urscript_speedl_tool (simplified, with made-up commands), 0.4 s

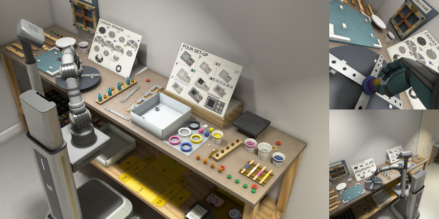R -576 1295 2120, 0 100 0, 12 0 99, 19, tips 12 23 105, 20 55 105, 5 55 105. Base. Camera 2248, 0 61 79, 100 1 0

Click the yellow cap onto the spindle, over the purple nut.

speedl(in_tool([0.000, 0.002, 0.023, 0.00, 0.00, 0.00]), a=5)
rq_move(194)
set_thumb([0.000, 0.000, 0.000])
set_index([0.000, 0.000, 0.000])
set_middle([0.000, 0.000, 0.000])
set_base([0.000, 0.000, 0.000])
